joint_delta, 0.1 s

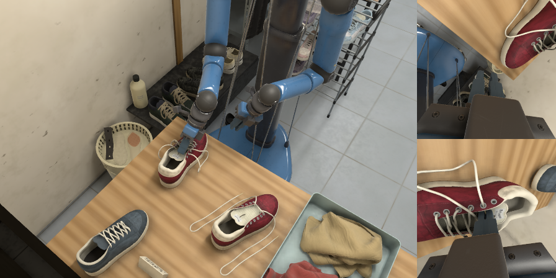R joints -27 9 96 -21 -82 -75, 559 -65 908, 50 -15 -85, 86 22 47, 2. L joints -17 -16 126 20 -91 53, 358 48 921, 20 -42 -88, 47 -75 46, 12. Torso joints 739. Base. Camera 1162 424 2039, -50 -31 -81, -55 84 2

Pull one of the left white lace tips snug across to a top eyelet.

R471509478427486539498 L501500500500500499500 B500500500
